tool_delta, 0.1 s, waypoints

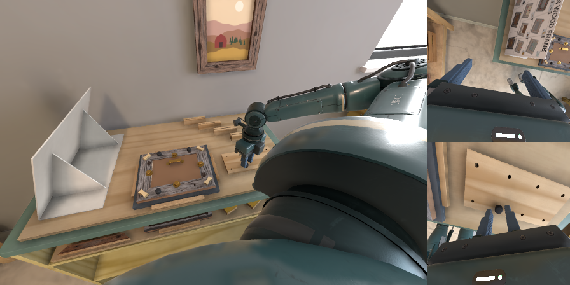R 127 469 410, 0 100 0, 73 0 68, 27. L -580 108 138, -7 94 33, 98 1 19, 110. Base. Head -45 42. Camera 522, 0 67 74, 100 0 0

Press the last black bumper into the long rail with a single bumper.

R500500510500500500500 L500500500500499499500 B500500500 E505500
